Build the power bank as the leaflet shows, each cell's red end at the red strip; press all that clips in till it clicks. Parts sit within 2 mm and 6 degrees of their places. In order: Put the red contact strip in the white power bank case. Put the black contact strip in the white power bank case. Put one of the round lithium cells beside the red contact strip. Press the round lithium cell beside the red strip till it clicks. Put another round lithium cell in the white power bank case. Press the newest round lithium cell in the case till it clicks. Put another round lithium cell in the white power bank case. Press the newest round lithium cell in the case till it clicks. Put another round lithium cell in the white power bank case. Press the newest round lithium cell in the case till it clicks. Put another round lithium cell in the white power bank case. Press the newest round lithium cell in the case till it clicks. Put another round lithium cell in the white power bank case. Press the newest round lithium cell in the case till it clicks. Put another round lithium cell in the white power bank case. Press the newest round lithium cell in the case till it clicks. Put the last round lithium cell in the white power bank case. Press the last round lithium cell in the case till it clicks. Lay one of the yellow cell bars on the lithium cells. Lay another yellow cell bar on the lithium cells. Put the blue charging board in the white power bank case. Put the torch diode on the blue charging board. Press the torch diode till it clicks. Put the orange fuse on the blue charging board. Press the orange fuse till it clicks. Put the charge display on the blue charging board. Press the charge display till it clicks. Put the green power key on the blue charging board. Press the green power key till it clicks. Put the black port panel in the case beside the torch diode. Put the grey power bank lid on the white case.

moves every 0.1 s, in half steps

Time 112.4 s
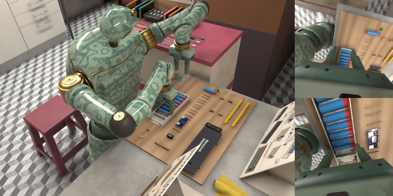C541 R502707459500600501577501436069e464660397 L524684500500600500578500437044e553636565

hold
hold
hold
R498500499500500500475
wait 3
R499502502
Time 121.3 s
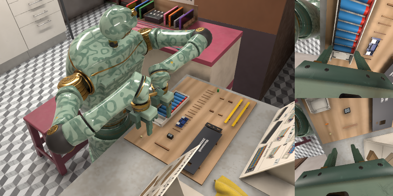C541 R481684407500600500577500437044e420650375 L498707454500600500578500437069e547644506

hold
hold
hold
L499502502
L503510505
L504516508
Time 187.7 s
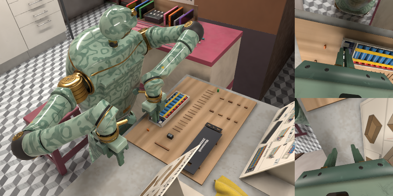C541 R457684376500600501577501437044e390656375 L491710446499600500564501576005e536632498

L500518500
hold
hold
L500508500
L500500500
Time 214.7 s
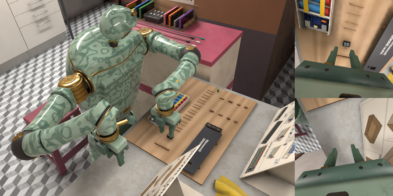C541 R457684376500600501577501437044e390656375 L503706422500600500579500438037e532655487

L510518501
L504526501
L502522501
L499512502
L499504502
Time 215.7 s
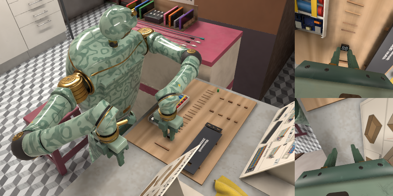C541 R457684376499600501577501437044e390656375 L505711422500600500579500438022e533660487

L497500501
hold
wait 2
L499480504
L494462513498500499500
L480454542494500500500
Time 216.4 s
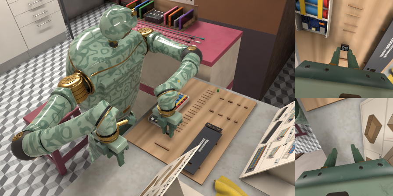C541 R457684375499600501577501437044e390656375 L503706424500600498579499438023e534657488

L467456571492502499500
L458474592489502501500
L454494597489502503500e542492551
L464508573493502502500e529506534
L481516540e514512515
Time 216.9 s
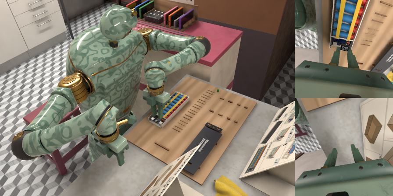C541 R457684376499600501577501437044e390656375 L493702445500599488578493438023e545652501

L490512518
L496504507500500500500
hold
hold
L499506497
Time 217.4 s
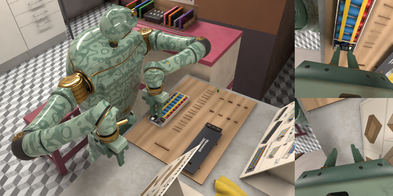C541 R457684376499600501577501437044e390656375 L493704446499599488578493438023e545653501

L499514497
L498518499
L498516499
L498510499
L499506502
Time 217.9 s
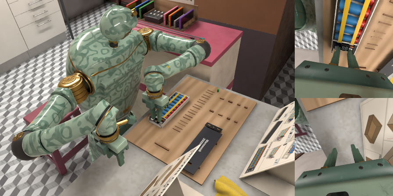C541 R457684376499600501577501437044e390656375 L492708446499599488578493438023e545656500

L499502504
L500500506
L500500506
L498500506
L498500506
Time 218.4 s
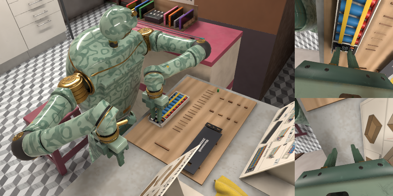C541 R457684376499600501577501437044e390656375 L492708447499599488578493438023e546656501

hold
L500502500506500500500
L501502498513500500500
L499502497515500499500
L499502497513500498500
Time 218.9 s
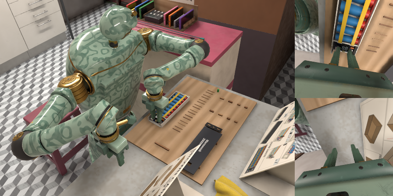C541 R457684376499600501577501437044e390656375 L492709447500600498578499437023e544654499

L501502498509500499500
hold
hold
L500500500498500499510
L500500500498500499504
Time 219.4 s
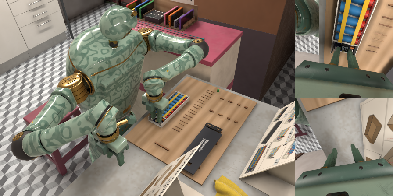C541 R457684376499600501577501437044e390656375 L492709446500600500578500437023e542653497

hold
L497490501
L497482501
L499486502
hold
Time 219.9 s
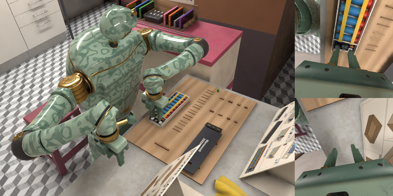C541 R457684376499600501577501437044e390656375 L492706446500600500578500437027e542652497

hold
hold
L504500508500502500486
L508500513
hold
L501504503
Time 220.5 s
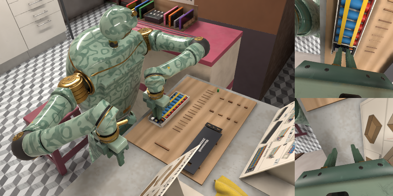C541 R457684376499600501577501437044e390656375 L494707448500600500577500436013e543652499

L500510500
L500514500
L499518502
L499526502
L500526500
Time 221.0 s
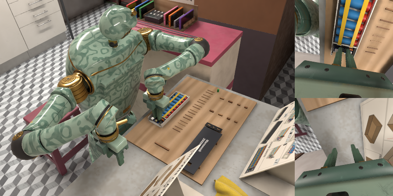C541 R457684376500600501577501437044e390656375 L494708448500600499577499436013e544653499

L500524500
L500514500
L499502502
L499492502
L499484502
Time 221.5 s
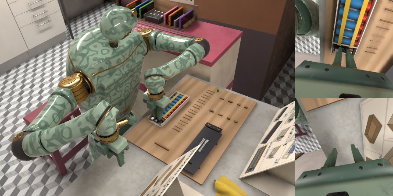C541 R457684375499600501577501437044e390656375 L494708448500600500577500436013e544652499

L499476502
L500476500
L500486500
hold
hold
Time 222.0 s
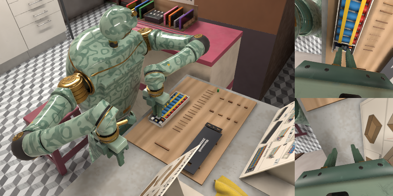C541 R457684376499600501577501437044e390656375 L494703448500600500577500436013e543649499

L510492507500496500506e509502511
L526486517500488500500
L556488535499474502500
L585496550500462500500
L599500559502456501500
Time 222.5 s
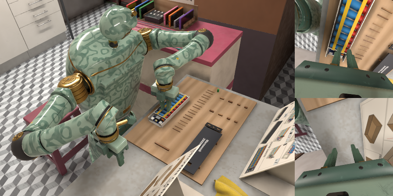C541 R457684376500600501577501437044e390656375 L506701455500600499588500452019e550647511

L606498563502454501500e542504604
L607498566500452500500e535508608
L609500566500452500500
L609500566502452501500
L609498566503452499500
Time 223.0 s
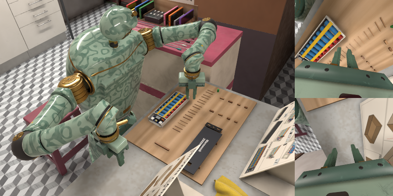C541 R457684376500600501577501437044e390656375 L535701473499600499600501495019e559649541

L607498566503452499500
L609500566501452498500
L606504563501454498500
L595506558500458500500
L567514540500470500500
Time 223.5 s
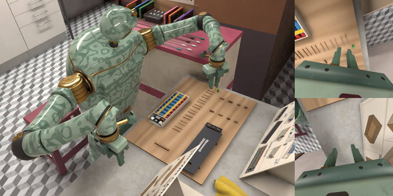C541 R457684376500600501577501437044e390656375 L564702490499600499592501538019e558651562

L537520522503484499500
L516514509503492499500
L503504503
L499500502
hold
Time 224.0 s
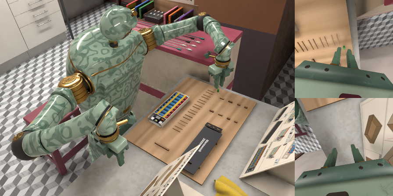C541 R457684376499600501577501437044e390656375 L569705493499600500589501546019e558653564

L500502500
L500508500499494497500
L500516500499490497500
L499522502
L499520502500498500500
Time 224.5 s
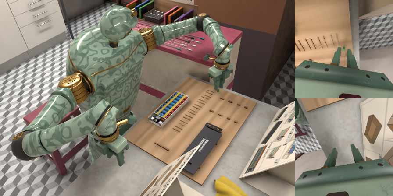C541 R457684376499600501577501437044e390656375 L569708493500600500587500549019e558654564

L500510500
hold
hold
L497500501500500500481
hold
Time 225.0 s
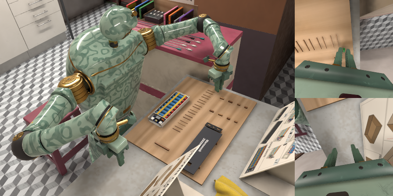C541 R457684376499600501577501437044e390656375 L569710493500600500587500550006e558655564

hold
hold
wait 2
L498482499
L491466495501498498500
L467454485499496496500
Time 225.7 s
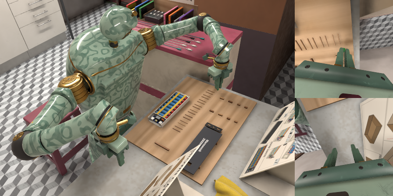C541 R457684376499600501577501437044e390656375 L567706492501600500586499551006e558653564

L440452472498492493500
L417468459499490491500
L401488449499488491500
L393498447499486491500
L393500447497486489500
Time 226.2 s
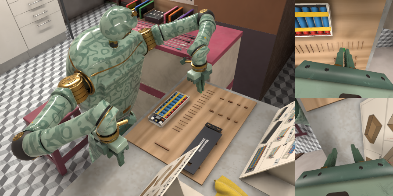C541 R457684376499600501577501437044e390656375 L542700480511599499579492560006e558643551

L391500446497486489500
L391500446499486491500
L393500447499488491500
L393500447499488489500e445458382
L391500446499486489500e431462381
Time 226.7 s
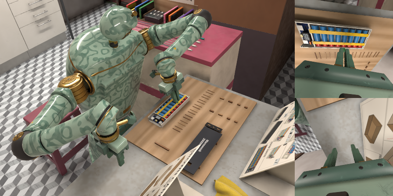C541 R457684376499600501577501437044e390656375 L513700465522597501569483570006e548629520

L391500446499486489500e413460386
L396502450499488489500e410470400
L405504455499488491500
L434512469499492496500
L466518483
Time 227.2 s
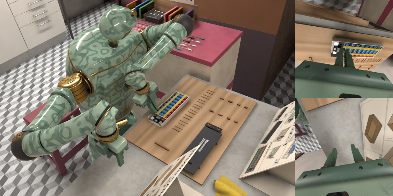C541 R457684375499600501577501437044e390656375 L490702453530595504560477576006e525622495

L485512493498498499500
L494504498
hold
hold
L502506501499502502500
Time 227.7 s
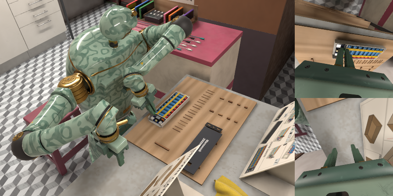C541 R457684376499600501577501437044e390656375 L489703453531595504560478577006e523623493

L502512501
L500514500
L498514499501500503500
L500510500
L500504500
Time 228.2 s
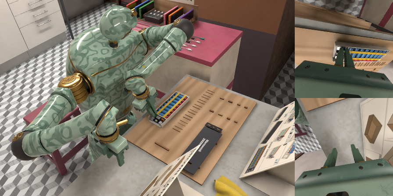C541 R457684376499600501577501437044e390656375 L489707452529596504561478576006e524626492

L497502501
L496500501
L494500500
hold
L496500501
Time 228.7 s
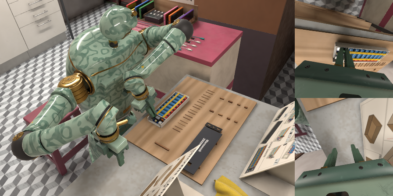C541 R457684376499600501577501437044e390656375 L489707452529596504561478577006e523626491

hold
L500500500499502510500
L502500501498502520500
L506500502495500528500
L506500502495498530500
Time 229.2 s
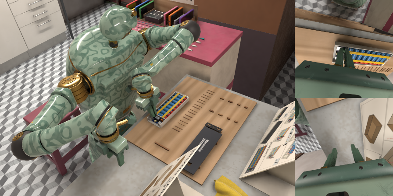C541 R457684376500600501577501437044e390656375 L489707452513599502564491577006e531630496

L504502501496500526500
L504502501497500522500
L504502501500500515500
hold
hold
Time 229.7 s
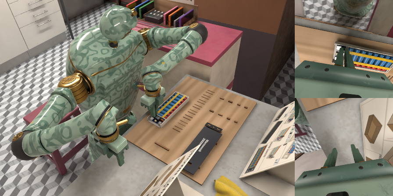C541 R457684376500600501577501437044e390656375 L490707453498600500564501577006e540636501

hold
L500498500
L500496500
L499496502497500495500
L497496503495500494500
hold
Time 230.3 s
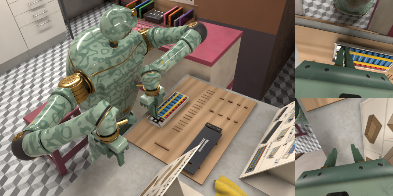C541 R457684376499600501577501437044e390656375 L490707453501600498564501577006e540635501

hold
L500500500
hold
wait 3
L497500501
L497502501
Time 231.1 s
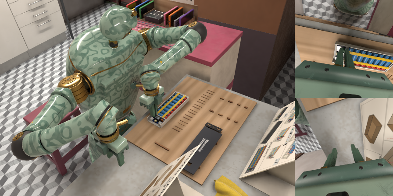C541 R457684376499600501577501437044e390656375 L489707453501600498564501577006e539635501

L500504500
L500504500
hold
hold
L499500502500500500510
L499500502500500500504
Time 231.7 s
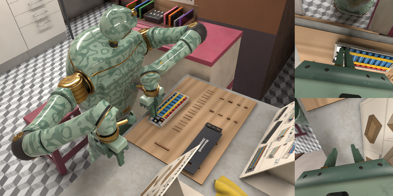C541 R457684376499600501577501437044e390656375 L489707453501600498564501577015e539635501

hold
L500494500
L498488499
L492490493502500501500
L487496488504500501500e492508485
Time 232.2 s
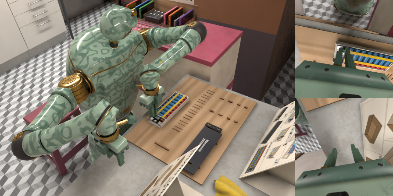C541 R457684376499600501577501437044e390656375 L489706452501600499564500577009e539634500

L492506491
L499514497
L500518500
L500524500
L502526501
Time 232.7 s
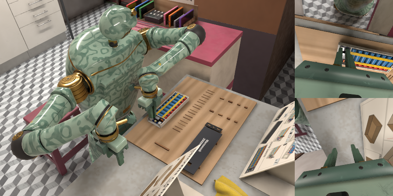C541 R457684376500600501577501437044e390656375 L488707450501600500564500577010e538636498

L502524501
L501510503
L501494503
L500478500
L497466501
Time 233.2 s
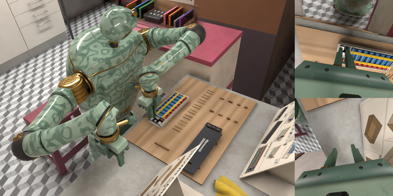C541 R457684375499600501577501437044e390656375 L488705450501600500564499577009e538635499

L497474501
hold
hold
hold
R505490506500508500480 L505480510
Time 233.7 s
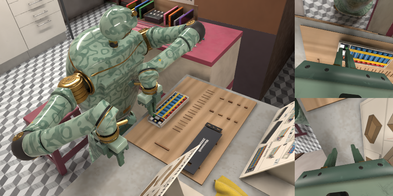C541 R457684376499600501577501437044e390656375 L488702450501600500564500577009e537633500

R513484511500520500500 L514462521
R529488522500544500500 L532456544
R543496530499568502500 L548458566
R555498539499580502500 L559466580e545488594
R558500542500586500500 L562474587e548500606
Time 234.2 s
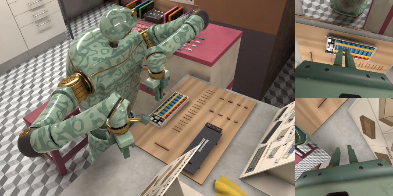C541 R467682382499600501538501408024e399651374 L498691464500600499564500577009e545627517

R556500541500588500500 L564480588502500501500
R557498539500588500500 L564480588
R557498539500588500500 L564480588
R556498541500586500500 L562482587
R556498541500588500500 L560482582
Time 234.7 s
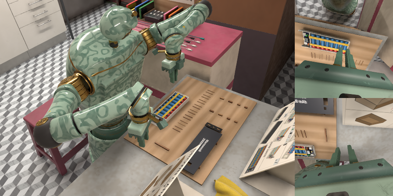C541 R481682392499600501464500407024e414642376 L514687486500600499564501577009e553629550

R559498540500588500500 L556484575
R559498540500588500500 L538488552
R557500539500588500500e554456530 L518494529
R555500539500586500500 L506496513
R557498539498588499500
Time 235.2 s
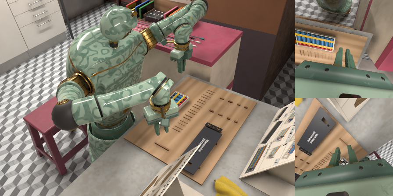C541 R499682404499600501404499474024e430630383 L524684500500600500564500577009e552633566

R559498540500588500500 L502500501
R559498540500588500500
R557498539500588500500
R556498541500588500500
R558498542500588500500e555492545
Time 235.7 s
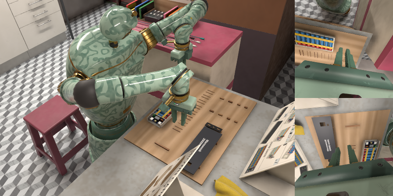C541 R514682414499600501412499548024e446622396 L525684500500600500564500577009e552633566

R559498540500586500500e557510537
R557500539500586500500e557516537
R558498542500588500500e557522539
R558498542498586499500e556534537
R559502540498586499500e556538541
